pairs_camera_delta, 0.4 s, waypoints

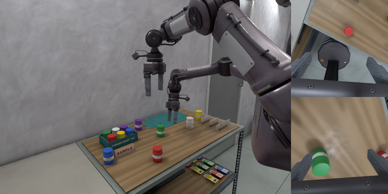R 163 146 1089, -10 99 -4, 14 -2 -99, 110. L 40 -29 752, 2 97 25, 48 -23 85, 110. Base. Camera 553, -2 -97 -26

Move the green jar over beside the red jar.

R: position x=-48 y=-20 z=+15 rotation rx=+9.7 ry=+11.4 rz=-5.6 | L: position x=+0 y=+0 z=+0 rotation rx=+0.1 ry=+0.0 rz=+0.0
